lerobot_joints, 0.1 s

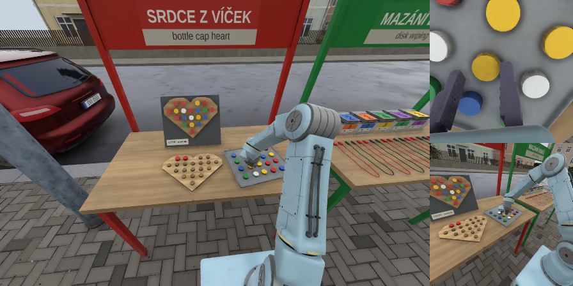R joints 24 39 23 111 -71 36 -98, 579 -108 39, 23 -25 -94, -71 -70 2, 41. Torso joints 508. Base. Camera 26 176 658, 78 -8 -62, -10 -100 0
{"j1.pos": 24.2, "j2.pos": 38.8, "j3.pos": 23.4, "j4.pos": 111.0, "j5.pos": -70.8, "j6.pos": 36.4, "j7.pos": -98.2, "grip.pos": 58, "t1.pos": 508.1, "forward.pos": 0.0, "left.pos": 0.0, "turn_left.pos": 0.0}

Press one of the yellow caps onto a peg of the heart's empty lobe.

{"j1.pos": 23.4, "j2.pos": 39.9, "j3.pos": 22.3, "j4.pos": 111.0, "j5.pos": -72.2, "j6.pos": 35.2, "j7.pos": -96.0, "grip.pos": 58, "t1.pos": 508.1, "forward.pos": 0.0, "left.pos": 0.0, "turn_left.pos": 0.0}
